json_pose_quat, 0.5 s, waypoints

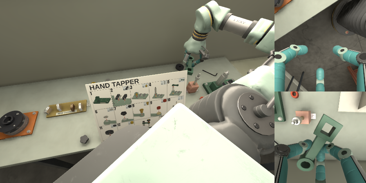R 284 -590 190, 0 0 -100, 86 51 0, 10, tips 0 -26 146, 5 4 146, -5 4 146. L 376 285 319, 0 0 -100, -51 -86 0, 59, tips 0 37 146, 32 -18 147, -33 -19 147. Base. Head -42 54. Camera 78 -50 651, 44 -39 -81, -67 -74 0
{"right": {"position": [0.284, -0.590, 0.190], "rotation": [0.001, 0.494, 0.869, 0.002], "gripper": 0.010, "thumb": [0.000, -0.026, 0.146], "index": [0.005, 0.004, 0.146], "middle": [-0.005, 0.004, 0.146]}, "left": {"position": [0.376, 0.285, 0.319], "rotation": [0.002, 0.964, -0.266, 0.000], "gripper": 0.059, "thumb": [0.000, 0.037, 0.146], "index": [0.032, -0.018, 0.147], "middle": [-0.033, -0.019, 0.147]}, "base": [0.000, 0.000, 0.000], "head": [-0.732, 0.942]}

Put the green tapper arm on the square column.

{"right": {"position": [0.198, -0.698, 0.210], "rotation": [-0.001, 0.736, 0.677, 0.003], "gripper": 0.014, "thumb": [0.000, -0.006, 0.138], "index": [-0.017, -0.009, 0.128], "middle": [0.016, -0.009, 0.129]}, "left": {"position": [0.376, 0.286, 0.319], "index": [0.033, -0.018, 0.147], "middle": [-0.032, -0.019, 0.147]}}
